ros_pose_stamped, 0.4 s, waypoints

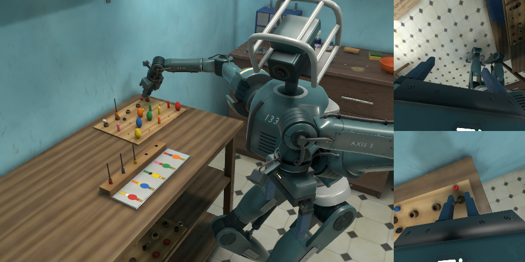R 338 -766 49, 26 -43 -87, -85 -53 1, 26. L 270 379 281, 0 0 -100, 0 -100 0, 110. Base. Camera 611 828 822, -27 -80 -53, -94 33 -2
right_pose: {position: {x: 0.3382, y: -0.7662, z: 0.0494}, orientation: {x: 0.845, y: -0.468, z: 0.224, w: 0.128}}
right_gripper: {position: 0.0256}
left_pose: {position: {x: 0.2701, y: 0.3788, z: 0.2812}, orientation: {x: 1.000, y: 0.001, z: 0.001, w: 0.000}}
left_gripper: {position: 0.1100}
base: {forward: 0.0000, left: 0.0000, turn_left: 0.000}

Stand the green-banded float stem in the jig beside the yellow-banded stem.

right_pose: {position: {x: 0.3382, y: -0.7659, z: 0.0496}, orientation: {x: 0.845, y: -0.468, z: 0.225, w: 0.128}}
right_gripper: {position: 0.0000}
left_pose: {position: {x: 0.2701, y: 0.3788, z: 0.2811}, orientation: {x: 1.000, y: 0.001, z: 0.001, w: 0.000}}
base: {forward: -0.0002, left: 0.0000, turn_left: 0.000}
